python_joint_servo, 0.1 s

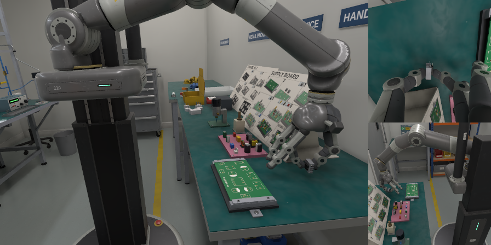R joints -85 68 -23 66 10 63 145, 263 650 848, -1 -3 -100, -24 -97 4, 12, tips 0 -20 175, 30 108 171, 0 16 178, -30 96 176. Torso joints 845. Base. Camera 767 258 1159, -95 8 -31, 10 99 -4
arm.servo_j([-1.488, 1.188, -0.407, 1.145, 0.179, 1.094, 2.536])
arm.gripper.move(0.012)
arm.move_thumb(0.000, -0.020, 0.175)
arm.move_index(0.030, 0.108, 0.171)
arm.move_middle(0.000, 0.016, 0.178)
arm.move_ring(-0.030, 0.096, 0.176)
torso.move(0.845)
base.move(0.000, 0.000, 0.000)

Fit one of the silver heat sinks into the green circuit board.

arm.servo_j([-1.472, 1.171, -0.388, 1.164, 0.173, 1.083, 2.477])
arm.gripper.move(0.000)
arm.move_thumb(0.000, -0.011, 0.172)
arm.move_index(0.030, 0.108, 0.170)
arm.move_middle(0.000, 0.003, 0.173)
arm.move_ring(-0.030, 0.095, 0.176)
